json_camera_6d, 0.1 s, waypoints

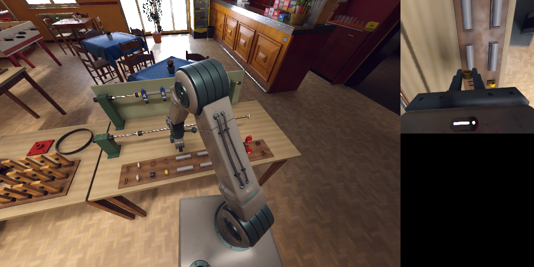R -116 84 789, 0 65 76, 21 74 -63, 23. Base. Camera 764, 0 -65 -76
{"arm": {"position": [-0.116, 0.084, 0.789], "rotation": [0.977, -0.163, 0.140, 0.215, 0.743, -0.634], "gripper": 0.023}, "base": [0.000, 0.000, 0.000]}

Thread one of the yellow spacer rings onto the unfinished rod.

{"arm": {"position": [-0.063, 0.060, 0.796], "rotation": [0.976, -0.169, 0.136, 0.217, 0.744, -0.632], "gripper": 0.000}, "base": [0.000, 0.000, 0.001]}
